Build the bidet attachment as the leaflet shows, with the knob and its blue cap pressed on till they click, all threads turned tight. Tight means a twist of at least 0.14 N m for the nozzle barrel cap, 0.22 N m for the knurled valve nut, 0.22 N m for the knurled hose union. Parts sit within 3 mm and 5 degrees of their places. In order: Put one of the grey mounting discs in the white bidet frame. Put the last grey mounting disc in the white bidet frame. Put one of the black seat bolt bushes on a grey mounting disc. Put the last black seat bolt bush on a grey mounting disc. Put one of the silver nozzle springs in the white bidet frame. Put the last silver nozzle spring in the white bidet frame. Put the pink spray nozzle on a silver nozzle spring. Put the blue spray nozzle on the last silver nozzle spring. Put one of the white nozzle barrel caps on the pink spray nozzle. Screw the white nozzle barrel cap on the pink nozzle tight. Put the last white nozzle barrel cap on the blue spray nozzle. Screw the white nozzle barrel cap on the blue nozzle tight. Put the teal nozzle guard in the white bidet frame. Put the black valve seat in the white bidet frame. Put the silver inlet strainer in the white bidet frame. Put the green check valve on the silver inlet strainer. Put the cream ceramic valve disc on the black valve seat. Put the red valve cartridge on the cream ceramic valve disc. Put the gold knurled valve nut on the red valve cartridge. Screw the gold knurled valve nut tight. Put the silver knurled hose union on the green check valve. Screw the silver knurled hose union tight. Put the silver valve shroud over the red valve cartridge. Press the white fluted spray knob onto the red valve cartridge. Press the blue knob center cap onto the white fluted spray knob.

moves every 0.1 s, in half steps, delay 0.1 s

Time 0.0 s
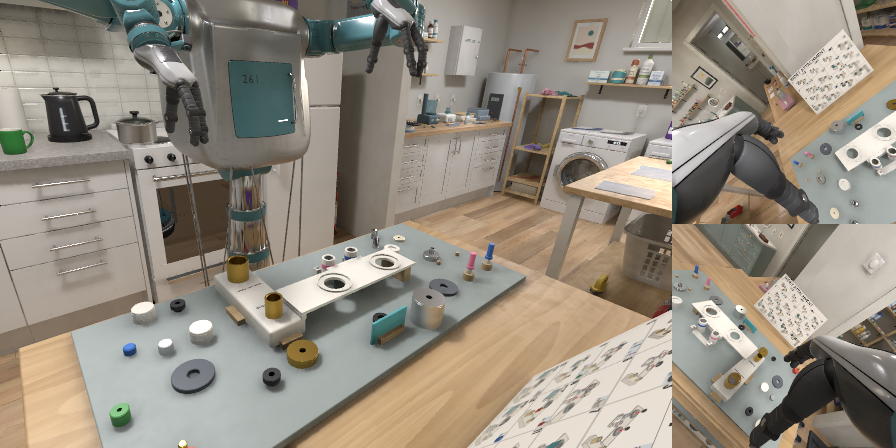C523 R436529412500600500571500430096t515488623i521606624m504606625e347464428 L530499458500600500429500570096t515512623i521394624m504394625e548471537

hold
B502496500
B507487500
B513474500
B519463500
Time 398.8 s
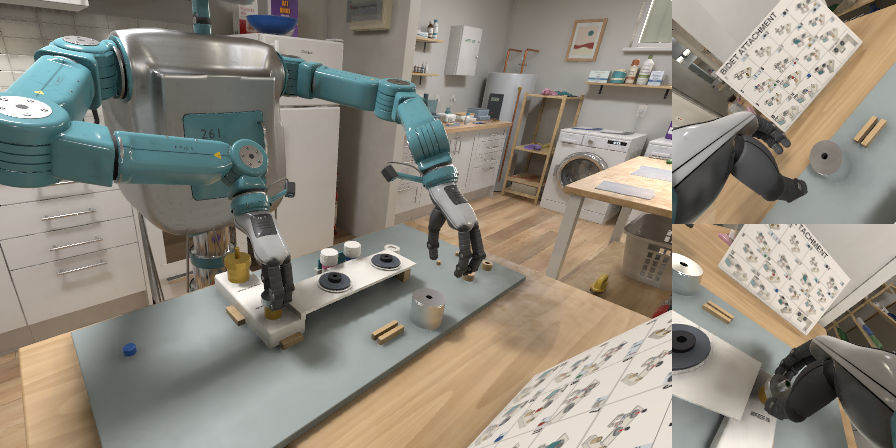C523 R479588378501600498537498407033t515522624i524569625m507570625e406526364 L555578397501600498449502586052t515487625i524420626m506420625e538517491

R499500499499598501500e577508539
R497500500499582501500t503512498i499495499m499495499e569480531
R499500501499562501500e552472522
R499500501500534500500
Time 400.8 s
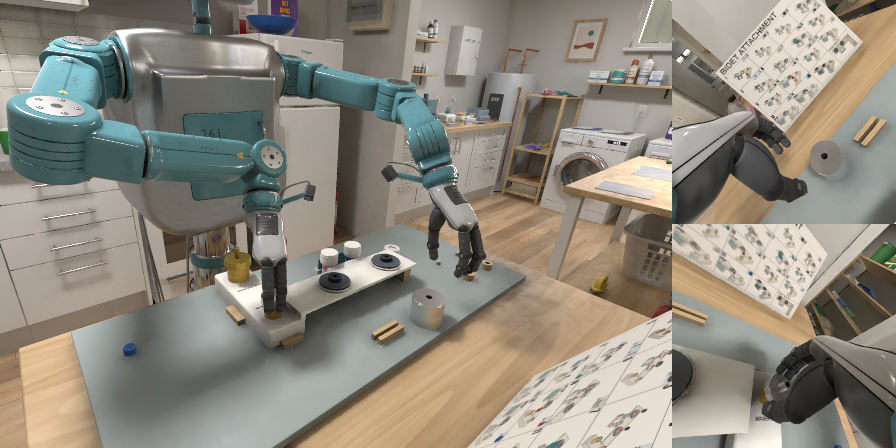C523 R479588378500600497528497404044t516517625i524575626m506576625e414526367 L555578397501600498449502586052t515487625i524420626m506420625e538517491

R499500501501394499500t499500500
R499498501503394500500
R499500501501394501500e437460483
R500500500501398499500
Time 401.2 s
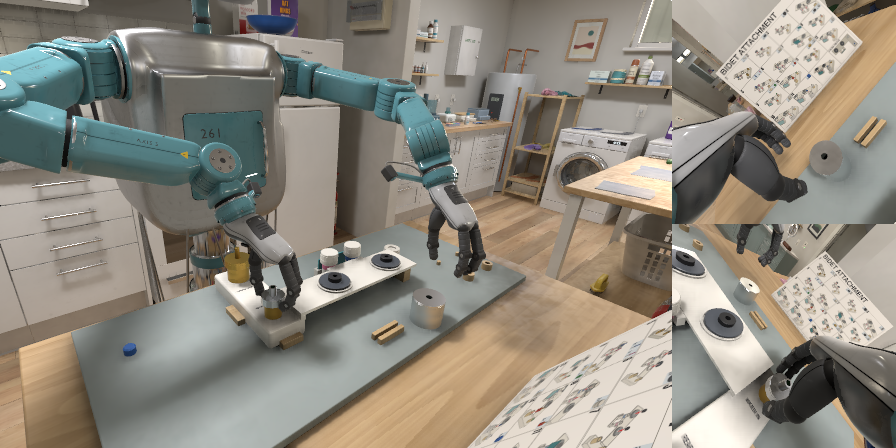C523 R479588379501600498588498453044t515517625i524576626m506576625e396518360 L555578397501600498449502586052t515487625i524420626m506420625e538517491

R501498499503422497500
R501496496501446499500e504456499
R501498499501458501500
R500500500503460500500
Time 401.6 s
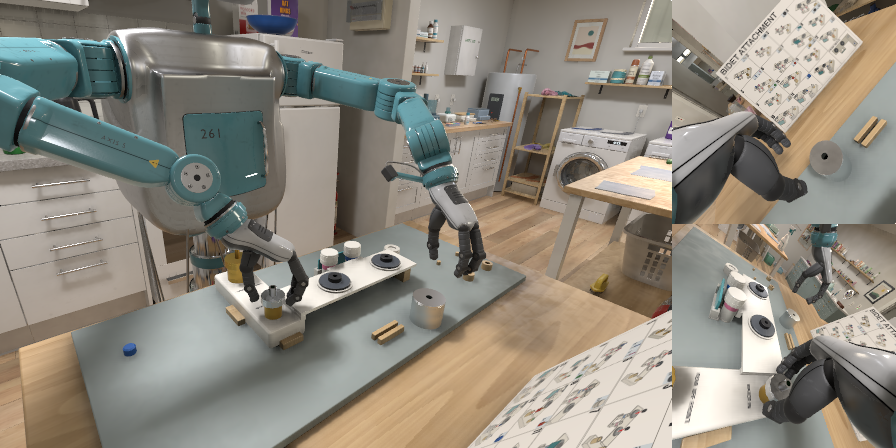C523 R479588379502600499600498505044t515517625i524576626m506576625e391509359 L555578397501600498449502586052t515487625i524420626m506420625e538517491

R500500497500462500500
R501498496499460499500e506504500
R501500499500456500500e489546497
R499502501501454501500e487562498
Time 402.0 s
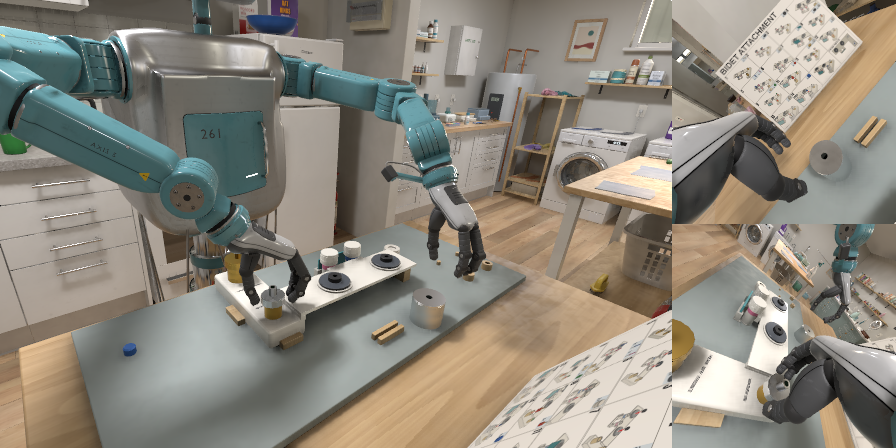C523 R479588378502600500594498534044t515517625i524576626m506576625e395504359 L555579397501600498449502586052t515487625i524420626m506420625e538517491

R499500501500454500500e494558503
R499500501500450500500e504558507
R500500500500430500500
R500502500500406500500
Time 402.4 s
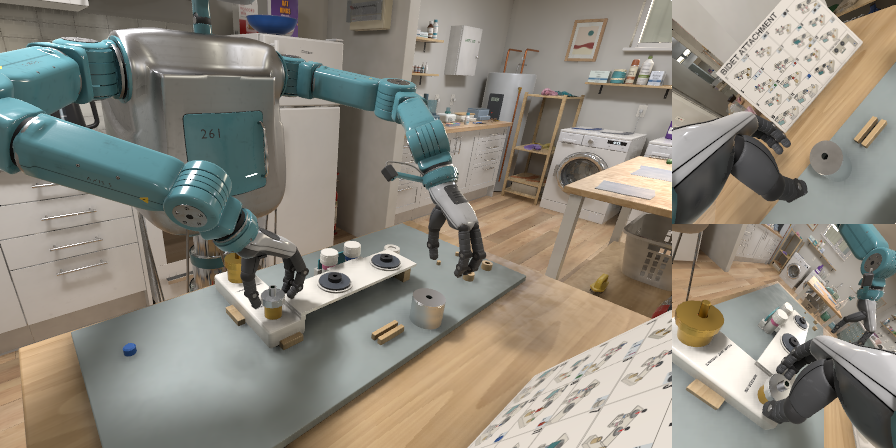C523 R479588379502600501579498561044t515517625i524576626m506576625e394517360 L555578397501600498449502586052t515487625i524420626m506420625e538517491

R500500500500396500500
R500500500500394500500
R500500500499392501500e612500547
R500502500499392501500
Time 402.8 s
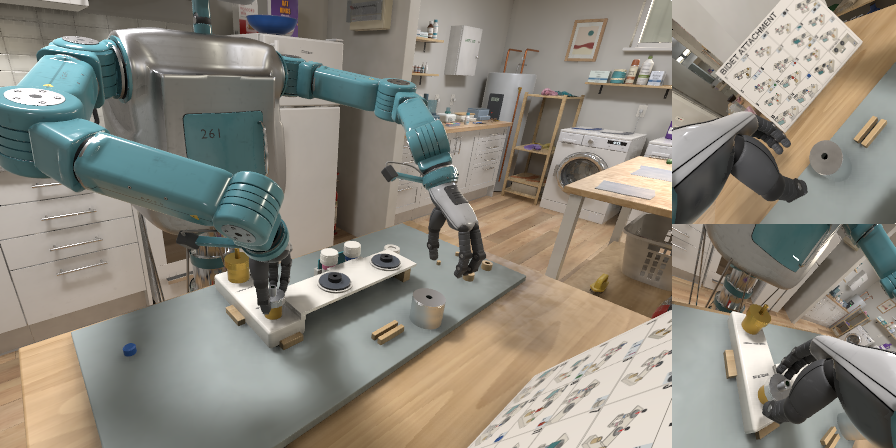C523 R479588379501600503507497600044t515517625i524576626m506576625e411523365 L555578397501600498449502586052t515487625i524420626m506420625e538517491

R501500499497394500500e604486561
R501500499496394501500
R501498496496392501500
R501498496496396501500
